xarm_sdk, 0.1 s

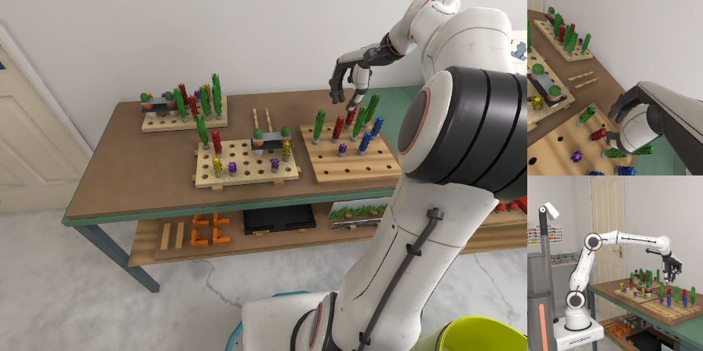R 656 -166 201, 0 0 -100, 94 35 0, 30, tips 21 41 177, 34 92 178, 9 92 178, -14 57 94, -30 55 84. Base. Camera 19 148 629, 65 -6 -76, -10 -100 0
arm.set_servo_cartesian([655.7, -166.3, 201.4, -179.9, -0.3, 110.2])
arm.set_gripper_position(188)
arm.move_thumb(20.9, 40.7, 176.6)
arm.move_index(34.1, 92.5, 178.5)
arm.move_middle(8.7, 91.8, 177.6)
arm.move_ring(-13.9, 57.0, 94.0)
arm.move_little(-30.0, 55.5, 84.1)
base.move(0.0, 0.0, 0.0)

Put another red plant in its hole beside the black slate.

arm.set_servo_cartesian([656.3, -171.7, 181.3, -179.7, 0.2, 110.2])
arm.set_gripper_position(191)
arm.move_thumb(21.0, 40.8, 176.6)
arm.move_index(34.1, 92.7, 178.5)
arm.move_middle(8.7, 92.2, 177.5)
arm.move_ring(-13.9, 57.0, 94.2)
arm.move_little(-30.2, 55.6, 83.8)
base.move(0.1, 0.1, 0.0)
